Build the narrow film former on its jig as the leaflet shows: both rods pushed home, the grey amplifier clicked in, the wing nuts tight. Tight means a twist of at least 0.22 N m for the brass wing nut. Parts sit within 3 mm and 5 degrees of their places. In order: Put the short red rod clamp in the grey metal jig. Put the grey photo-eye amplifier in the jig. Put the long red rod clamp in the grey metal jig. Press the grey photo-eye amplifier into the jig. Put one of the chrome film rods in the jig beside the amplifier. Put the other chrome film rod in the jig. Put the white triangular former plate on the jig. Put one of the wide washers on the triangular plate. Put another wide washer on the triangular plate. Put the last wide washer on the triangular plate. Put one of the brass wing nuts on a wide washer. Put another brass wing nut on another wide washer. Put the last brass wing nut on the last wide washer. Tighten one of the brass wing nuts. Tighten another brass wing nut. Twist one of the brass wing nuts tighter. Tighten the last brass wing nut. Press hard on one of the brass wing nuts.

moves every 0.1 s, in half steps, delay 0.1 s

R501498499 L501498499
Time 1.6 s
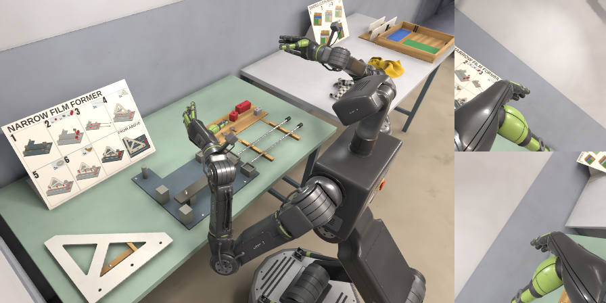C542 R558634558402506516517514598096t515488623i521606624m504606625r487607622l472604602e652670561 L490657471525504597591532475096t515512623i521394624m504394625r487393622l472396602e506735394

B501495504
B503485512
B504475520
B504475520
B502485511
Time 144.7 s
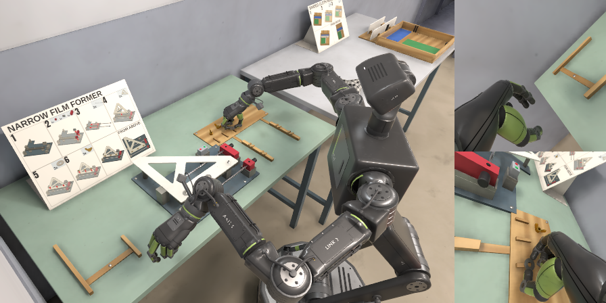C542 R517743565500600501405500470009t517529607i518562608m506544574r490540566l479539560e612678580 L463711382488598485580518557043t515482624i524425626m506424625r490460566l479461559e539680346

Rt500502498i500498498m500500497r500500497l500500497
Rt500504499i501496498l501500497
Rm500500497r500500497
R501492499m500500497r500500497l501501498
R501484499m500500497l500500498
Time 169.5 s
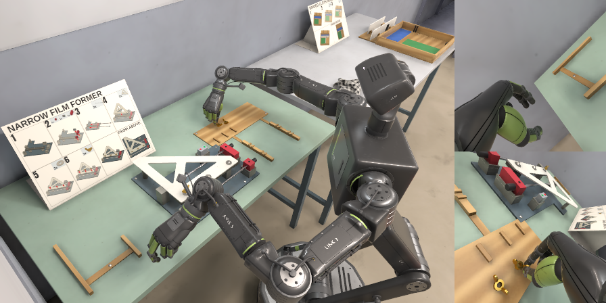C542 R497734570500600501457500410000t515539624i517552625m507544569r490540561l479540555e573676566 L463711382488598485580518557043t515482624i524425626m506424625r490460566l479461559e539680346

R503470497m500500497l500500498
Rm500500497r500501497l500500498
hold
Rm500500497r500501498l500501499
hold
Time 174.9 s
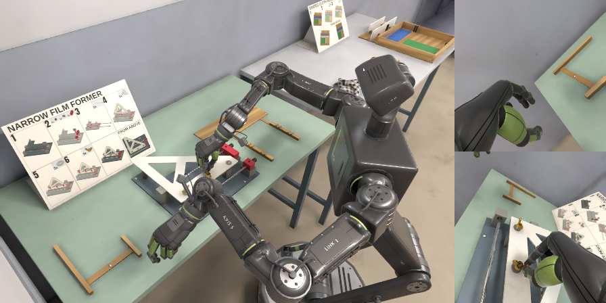C542 R489720475493600494405492470000t515540623i517552625m507545563r490543556l478541551e556665550 L463711382488598485580518557043t515482624i524425626m506424625r490460566l479461559e539680346

R506498503501520501500
R504498501501510501500
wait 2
Rt503509497i502490496
Rt501503499i500497499
Rt500499500i500501500
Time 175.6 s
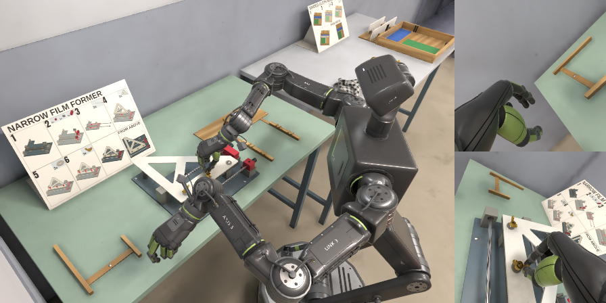C542 R489720475492600495403491479000t515539624i516554626m507545563r490543556l478541551e555665549 L463711382488598485580518557043t515482624i524425626m506424625r490460566l479461559e539680346

Rt500497500i499503500
Rt500495500i499504500
Rt500493500i499508499m500498503r500498504l500500503
Rt500496501m500499504r500499503l500499503
Ri499504500m500499508r500498506l501498506
R503494503i500501501l500499503
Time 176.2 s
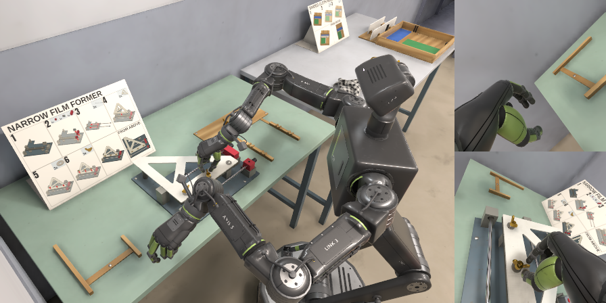C542 R489720475492600495403491479005t515533624i515562625m507543569r490541561l478540556e555665549 L463711382488598485580518557043t515482624i524425626m506424625r490460566l479461559e539680346

R504476510500500503500m500500503r500500504
R508456521502498507500i500499500m499500502r500500502l500500502
R513454551505494515500m499500502r500500502
R519466579508488527500r500500502e562492565
R524476597508486530500m500500502r500500502l501500501
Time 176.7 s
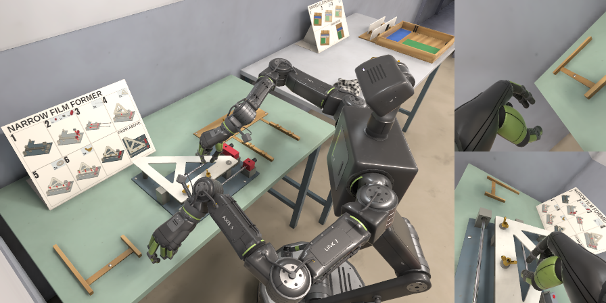C542 R491712485481598498405481474005t515533625i516561626m506543572r490541565l478540558e564662558 L463711382489598485580518557043t515482624i524425626m506424625r490460566l479461559e539680346

R524482600509486525500r500499501l501500501
R522490601512486517500r500499501
R521492603512486511500l500500501
R520492601511486503500e585490542
R520496601513488498500
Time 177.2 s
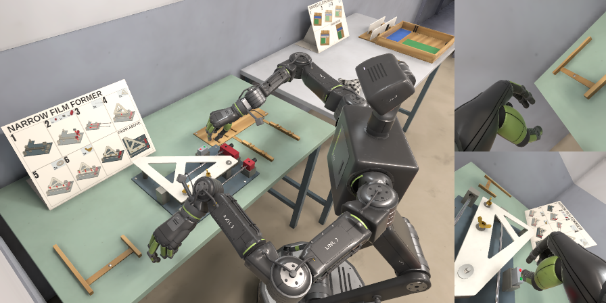C542 R496709512467594504413471459005t515533625i515561625m506543574r490540566l479539559e587663574 L463711382488598485580518557043t515482624i524425626m506424625r490460566l479461559e539680346

R518496603513488498500
R520498601514486497500
R518496603514486497500
R518500600513486495500
R518504597511486494500
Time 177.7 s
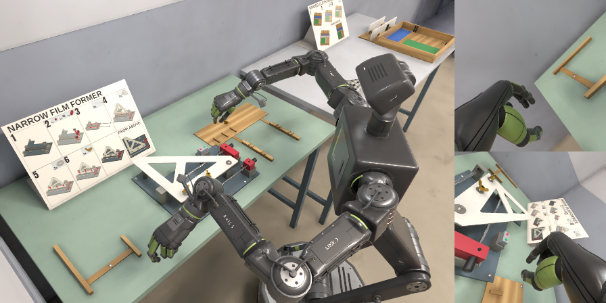C542 R501709540469594511418479447005t515533625i515561625m506543574r490540566l479539559e604664579 L463711382488598485580518557043t515482624i524425626m506424625r490460566l479461559e539680346

R516512593508486491500
R515522589504486487500
R513530585500488483500e496500499
R512540578497488480500
R509544569495490479500
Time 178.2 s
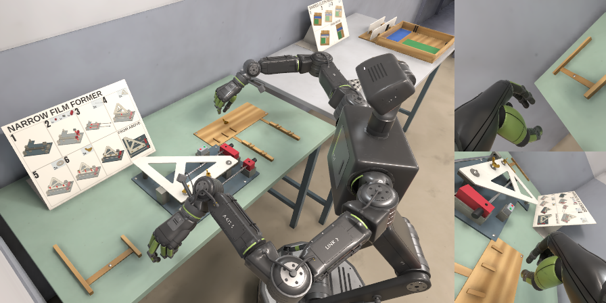C542 R505716564480598509423490437005t515533625i515561625m506543574r490540566l479539559e606666580 L463711382488598485580518557043t515482624i524425626m506424625r490460566l479461559e539680346

R509552566492490476500
R509552561491490478500
R507544551491492480500
R505532538495494485500
R503516520498498490500
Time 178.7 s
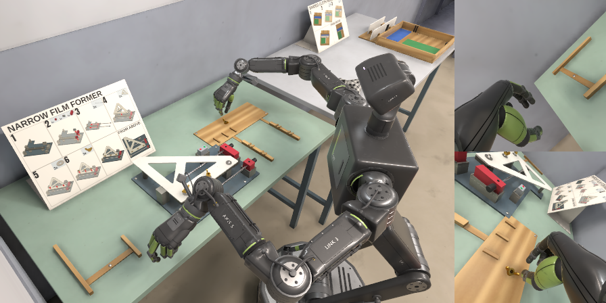C542 R507729579498600501427499431005t515533625i515561625m506543574r490540566l479539559e594669577 L463711383488598485580518557043t515482624i524425626m506424625r490460566l479461559e539680346

hold
hold
R503496497501500501500
hold
R501506499
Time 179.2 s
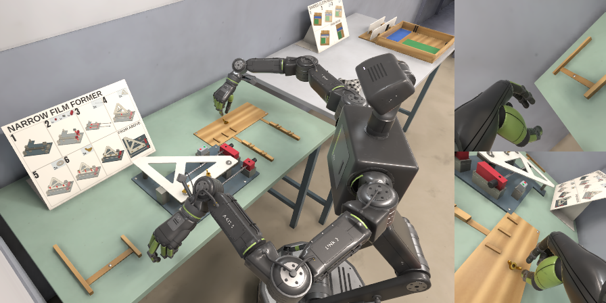C542 R508730580500600501427501431005t515533625i515561625m506543574r490540566l479539559e593669577 L463711382488598485580518557043t515482624i524425626m506424625r490460566l479461559e539680346

R500520497
R500530497
R500530497
R501524499500500500500
R501518499
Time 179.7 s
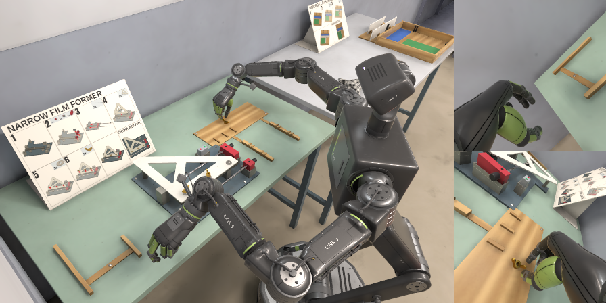C542 R507737580500600501427501431005t515533625i515561625m506543574r490540566l479539559e592672576 L463711383488598485580518557043t515482624i524425626m506424625r490460566l479461559e539680346

R503512497
hold
hold
Rt500506500i500495500
hold
Rt500506500i501494500
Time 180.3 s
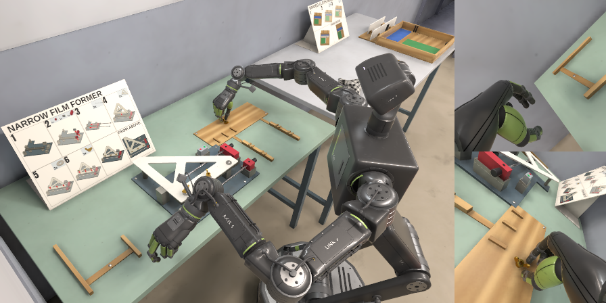C542 R507739580500600501427501431001t515535625i516559626m506543574r490540566l479539559e591673576 L463711383488598485580518557043t515482624i524425626m506424625r490460566l479461559e539680346

Rt500505500i501494500
R501494499t500505500i501494500
R501482499t500503499i500496499e497488500
R501468499t501508496i501492496m500500498r500500498l500500499
R501456499t502514494i502488494m500500497r500500497l501500497
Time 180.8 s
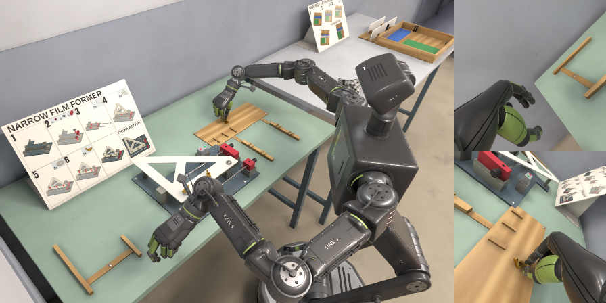C542 R507736580500600501427501431000t515539625i516553626m506543573r490540566l478539559e592671576 L463711383488598485580518557043t515482624i524425626m506424625r490460566l479461559e539679346

R503456497t502516494i502488494m500500497
R503470497i502487495m500500497r500500497l501501497
Rm500500497r500500497
Rm500500497l500500498
Ri503485494m500500497r500500497l500500498
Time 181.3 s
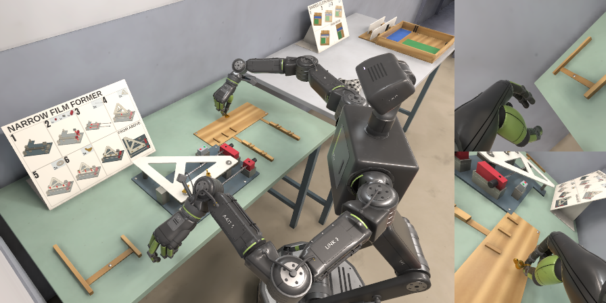C542 R508730580500600501427501431000t514541624i516554626m506543568r490540561l479540555e593669576 L463711382488598485580518557043t515482624i524425626m506424625r490460566l479461559e539679346

hold
R501496499m500500497r500501497l500501498
R501484487502502504500
R504462470504504510500
R506440450507508515500t503513495i501486494m500501498r500501498l500501498
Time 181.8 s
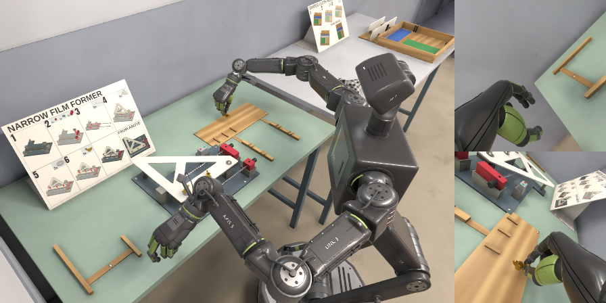C542 R507729578498600502427500432000t514541624i518554626m506543565r490541558l479541553e596668577 L463711383489598485580518557043t515482624i524425626m506424625r490460566l479461559e539679346

R508424433509512522500
R508422416508514524500
R508430405505516521500m500501499r499502499
R506448395500518517500
R504466391495520511500e504486498
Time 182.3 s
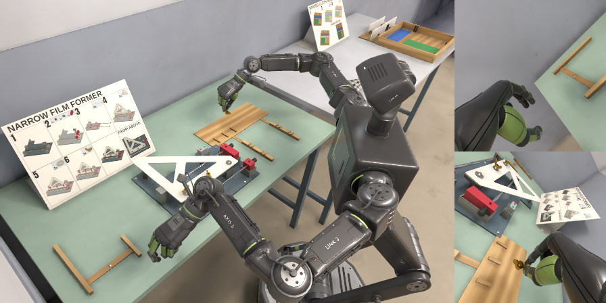C542 R508711558480598510420489441000t515541624i516553625m506545563r490543556l478542551e610665580 L463711382488598485580518557043t515482624i524425626m506424625r490460566l479461559e539679346

R504482388492520506500
R504490385490520504500
R506500387487520502500
R506502390486520500500
R504508394486520498500
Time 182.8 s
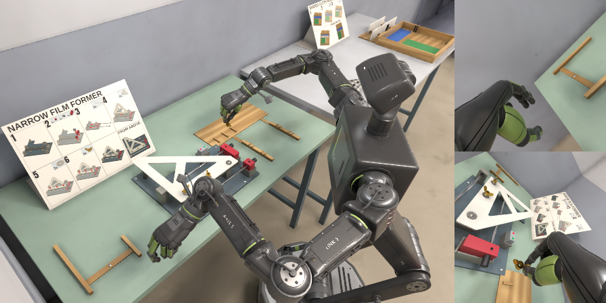C542 R508708528477597506411481458000t515541624i516553625m506545563r490543556l478542551e602662579 L463711382488598485580518557043t515482624i524425626m506424625r490460566l479461559e539679346

R503514398487520493500e424486478
R502520402486518489500e419482469
R502526408486516486500
R501528421487514485500
R501526438488512486500
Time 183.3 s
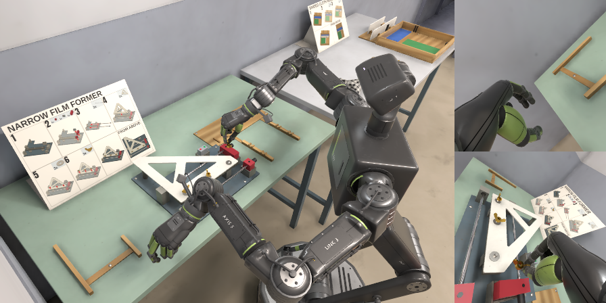C542 R509714500487599496404486476000t515541624i516553625m506545563r490543556l478542551e582659571 L463711382488598485580518557043t515482624i524425626m506424625r490460566l479461559e539680346

R502518460491508489500
R502506483
hold
hold
R503506503500504503500
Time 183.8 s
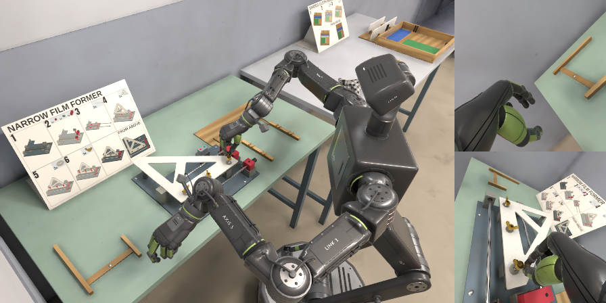C542 R509717494492599493402490480000t515541624i516553625m506545563r490543556l478542551e577660568 L463711382488598485580518557043t515482624i524425626m506424625r490460566l479461559e539680346

R503512503500506506500
R503514500500504506500
R501512501
R503510500500504500500
R503504500500508500500
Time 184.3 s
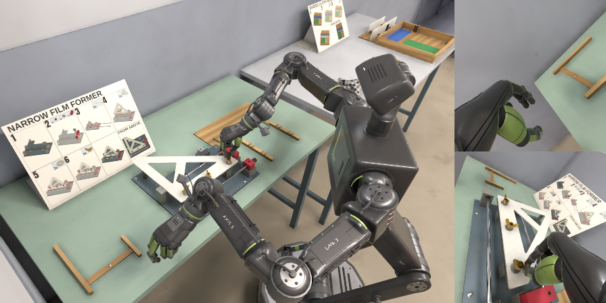C542 R509720495489599493402487483000t515541624i516554625m506545563r490543556l478542551e576663568 L463711382488598485580518557043t515482624i524425626m506424625r490460566l479461559e539680346

R504502501500518503500
R507502501500526500500
R507502501500534500500
R507502501500536500500e470496480
R507500501500530500500t504513495
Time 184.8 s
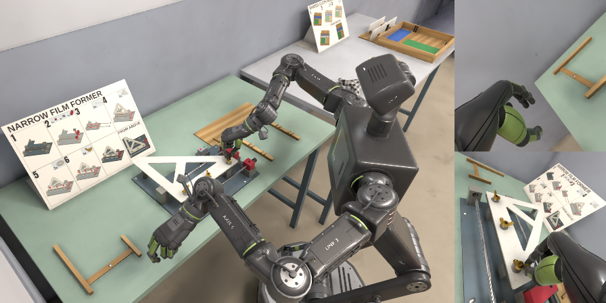C542 R510720495486599496401486508000t514541624i516554625m506545563r490543556l478542551e571663565 L463711382488598485580518557043t515482624i524425626m506424625r490460566l479461559e539680346

R506500503500522500500
R504500501500512500500
R504500501
hold
hold
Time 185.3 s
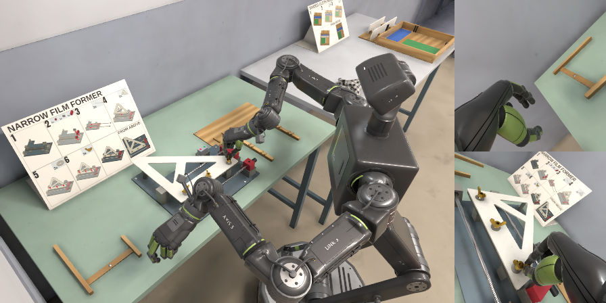C542 R510720495485599497403486518000t515541624i516554625m506545563r490543556l478542551e569663563 L463711382488598485580518557043t515482624i524425626m506424625r490460566l479461559e539679346

Rt502507498i501493498
Rt499500500i500499500
Rt500498500i500502500
Rt500496500i499504500
Rt500493500i499506499m500500502r500499502l500499501
Rt500493500i499506499m500498506r501496503l501497503
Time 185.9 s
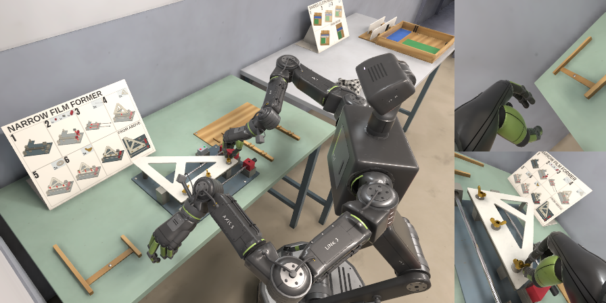C542 R510721495486599497403487518000t514537624i516558626m506545563r490543556l478542551e569663563 L463711382488598485580518557043t515482624i524425626m506424625r490460566l479461559e539679346

Ri500504500m500499504r500499505l500499504
Ri500501500m500499507r500499504l500499503
R503488500r500501505l501499506
R503470500m500500505r500499505
R503458500501500499500
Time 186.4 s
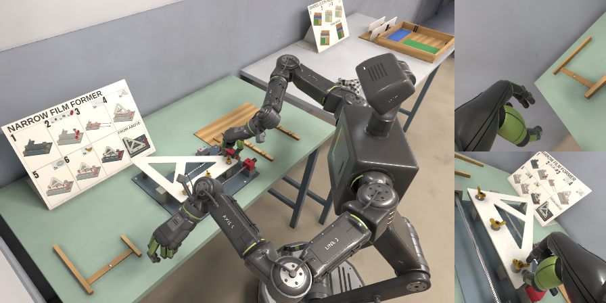C542 R510718495486599497403487518005t514532624i516562625m506544572r490541564l479539558e569662563 L463711382488598485580518557043t515482624i524425626m506424625r490460566l479461559e539679346

R501456501m500500502r500500502
R501468499500500500500r500500501
R501484499
hold
R501498501
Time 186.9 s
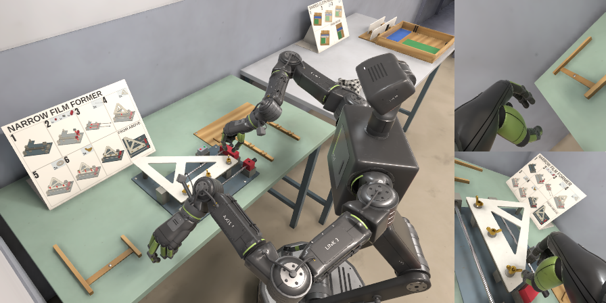C542 R510712495486599497402487518005t515532624i516561625m506544574r490540566l479539559e570659563 L463711382488598485580518557043t515482624i524425626m506424625r490460566l479461559e539679346

hold
Rt505502501i499504501m500500502
Rt528514497i499524501m499500514r500499505l500500501
Rt546531485i502553493m497529546r498509535l500500514
Rt544546469i506567478m496581543r494551554l492521540
Rt520553458i507550477m497601514r493595531l482563537
Rt496543464i509529479m501575485r495588500l481577513
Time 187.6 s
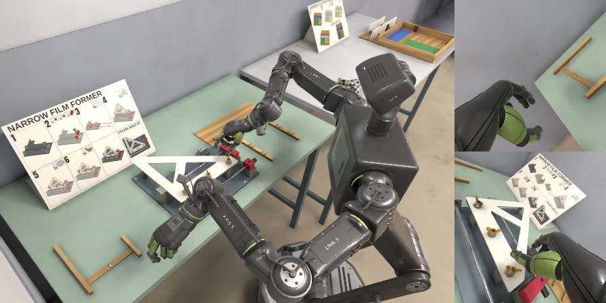C542 R510712495486599497402487518026t567569603i519624614m503596627r486567616l477547591e570659563 L463711382488598485580518557043t515482624i524425626m506424625r490460566l479461559e539679346

Rt489524480i507512489l486558488
Rt493507496i503502499m502507494l495523487
Rt498493506i495478518m500480513r500494504
Rt494479512i491445529m499432516r502457516l502484509
Rt483465511i492420521m501404483r505415497l512442510
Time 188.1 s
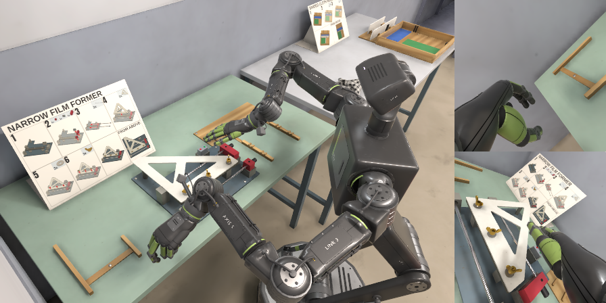C542 R510712495486599497402487518010t557593584i520618619m504619623r484623614l458614593e570659563 L463711382488598485580518557043t515482624i524425626m506424625r490460566l479461559e539679346

Rt471457501i497431506m502424454r506417460l519425480
Rt472464494m503466454r505451451l515444460
Rt480476493m501493478l510479465
Rt491491496m500499493
Rt496498498m500500498r500500494l501500495
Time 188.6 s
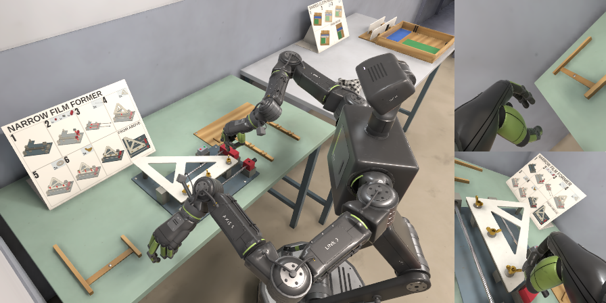C542 R510712495486599497402487518000t523546582i517549625m506543575r490540571l478538564e570659563 L463711382488598485580518557043t515482624i524425626m506424625r490460566l479461559e539679346

Rt498498499i500498500r500500495l500501496 Lt505498501i500496500m500499500
Lt528485499i501478498m501487503r500500505l500500501
Lt548463486i502455490m500461501r498491535l500500516
Ri500501500 Lt547444469i502448480m499441489r494449554l492479541
Ri500501501 Lt521436457i501460478m498441476r492404530l483436537
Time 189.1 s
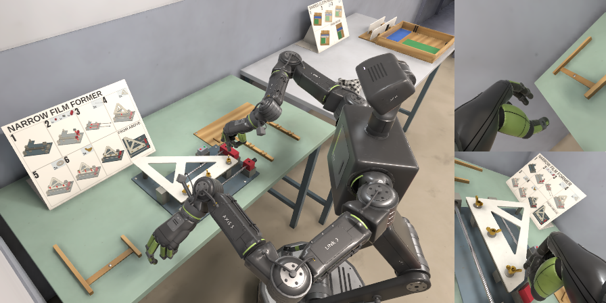C542 R510712495486599497402487518000t521544581i517546624m506544575r490540566l478539560e570659563 L463711382488598485580518557050t555459619i525391621m506397629r490459589l479462570e539679346

Lt495448461m498463478r495412500l481424512
Lt485470478i501491492l486443487
Lt491490494i499500501m500498497l495478486
Lt497506506i494522517m499523515r500506504l498495496
Ri500499500 Lt494521513i490555527m499572518r502543516l503520511
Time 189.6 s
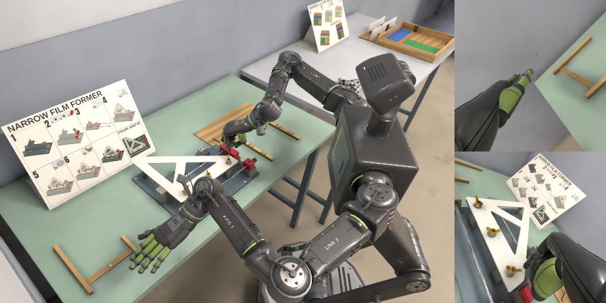C542 R510712495486599497402487518000t521544581i518548624m506544575r490540566l478539560e570659563 L463711382488598485580518557027t560398575i526362603m504350606r483362605l458383590e539679346

Lt483534512i493577520m501599484r505585497l512557510
Ri499500500 Lt471542502i498566506m503578455r506583460l518574479
Ri500501500 Lt471537493i500539497m502534455r505550451l514553459
Lt482523493i501514497l510520463
Lt490512498i500505499m500501493
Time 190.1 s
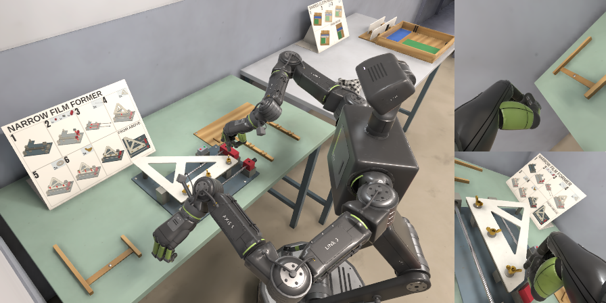C542 R510712495486599497402487518000t521544581i518546624m506544575r490540566l478539560e570659563 L463711382488598485580518557000t527452583i517448626m506456577r490460573l477461565e539679346

Ri500502501 Lt495503498r500500494l501500495
Ri499502501 L503498506500504500500t497502499i500503499
R504498501501502501500 L506496517499514501500t498501498r500499496
R504500501502504504500 L508496530500524503500t499501499
R504500501502504504500 L508496538500530503500
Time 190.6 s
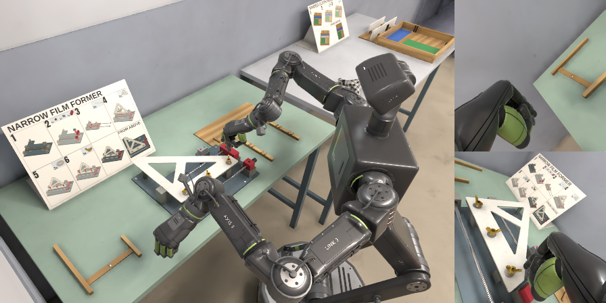C542 R510712495485599498403485519000t521544581i517548624m506544575r490540566l478539560e569659563 L464711386486598486585519550000t521456580i517452625m506457575r490460566l478461560e539680345

R506500500503504503500 L510496542499534504500
R504500501503504503500 L510496545499536504500
R504500501502504504500 L510498545500538503500
R504500501502504504500 L510498545502536504500
R506500500502504504500 L510496545502536504500
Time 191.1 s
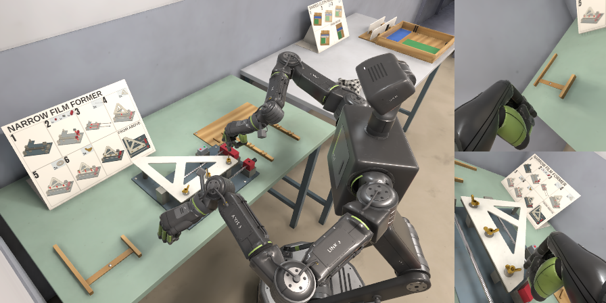C542 R511712495482598500404482522000t521544581i517548624m506544575r490540566l478539560e568659562 L465711396480598490595522522000t521456580i517452625m506457575r490460566l478461560e541681343

R507502501502506504500e494496494 L508496544502536504500
R507502501503506506500 L508498544503536503500
R504500501504506507500 L508500544503536503500
R506500500503506506500 L508498544503538503500
R507502501503506506500 L508498544502538504500e503498497
